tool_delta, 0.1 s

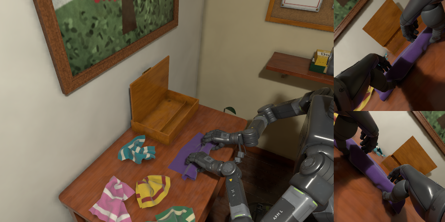R 227 949 900, -42 87 27, -85 -48 21, 40, tips 15 19 125, 21 75 126, 4 73 125, -13 74 122, -28 78 110. L 143 950 773, -42 87 27, 54 47 -70, 39, tips 15 -19 124, 21 -74 125, 4 -72 126, -12 -74 122, -28 -77 109. Camera 982, 0 62 78, 100 0 0

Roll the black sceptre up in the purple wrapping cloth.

R500499500500500500482t500505500i500494500m500495500r500495500l500496500 L500500500500500500482t500497500i500505500m500506500r500505500l501504500
